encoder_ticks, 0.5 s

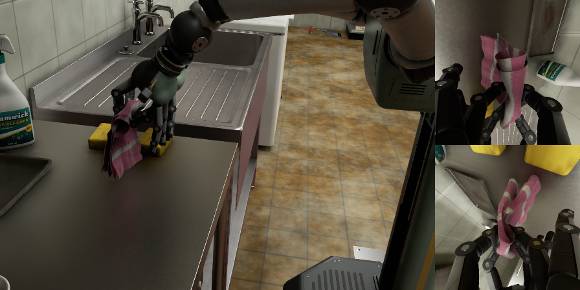R joints 101 -18 -101 51 -36 0 -23, 673 345 136, 46 64 -62, -83 6 -55, 1, tips 0 -17 146, 23 87 141, 0 2 147, -23 88 141. L joints -36 127 31 98 -44 7 -52, 672 409 143, 57 -3 -82, 82 -5 57, 0, tips 0 18 145, 23 -78 145, 0 0 146, -23 -85 143. Torso joints 667. Camera 381 1247 529, 11 -89 -45, -99 -14 4
3199,1848,900,2625,1638,2053,1789,1,0,-17,146,23,87,141,0,2,147,-23,88,141,1634,3496,2402,3159,1544,2130,1459,0,0,18,145,23,-78,145,0,0,146,-23,-85,143,667

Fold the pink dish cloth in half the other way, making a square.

3187,1858,898,2658,1645,2025,1795,0,0,-9,143,23,93,137,0,-7,142,-23,87,141,1635,3482,2391,3182,1548,2109,1457,0,0,7,141,23,-78,145,0,16,138,-23,-90,140,667
